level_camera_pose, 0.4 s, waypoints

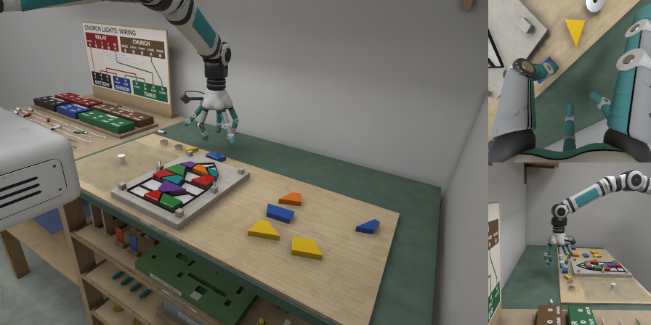R -76 360 947, 0 100 0, 66 0 75, 75, tips 0 -46 147, 112 -36 130, 27 36 147, -27 37 147, -111 -36 131. Base. Camera 438, 2 44 90, 100 -5 0
R481590487500600500566500575075t500500500i500500500m500500500r500500500l500500500 B500500500

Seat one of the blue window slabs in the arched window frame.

R480589468501596473556522580074i502499498l497499497
